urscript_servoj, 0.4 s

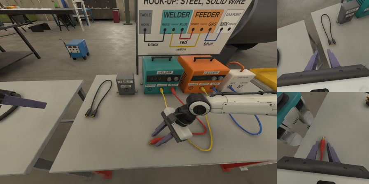R joints 89 52 -110 126 95 -51 -40, 310 -88 32, -14 43 -89, 95 30 0, 36. L joints 110 103 -85 134 92 -84 23, 369 392 230, 47 -7 -88, -15 -99 0, 40. Torso joints 359. Base. Head 0 45. Camera 152 0 511, 71 0 -70, 0 -100 0
servoj([1.5517, 0.8997, -1.9264, 2.1906, 1.6499, -0.8926, -0.6968]) # right
rq_move(184) # right
servoj([1.9112, 1.7954, -1.4833, 2.3351, 1.6138, -1.4648, 0.3995]) # left
rq_move(175) # left
set_torso([0.359])
set_base([0.000, 0.000, 0.0000])
set_head([-0.0001, 0.7791])

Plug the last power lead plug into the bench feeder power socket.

servoj([1.5201, 0.8906, -1.9388, 2.1692, 1.6266, -0.8728, -0.7049]) # right
servoj([1.9111, 1.7946, -1.4833, 2.3354, 1.6129, -1.4653, 0.4005]) # left
set_base([0.000, 0.000, 0.0002])
set_head([0.0017, 0.7784])
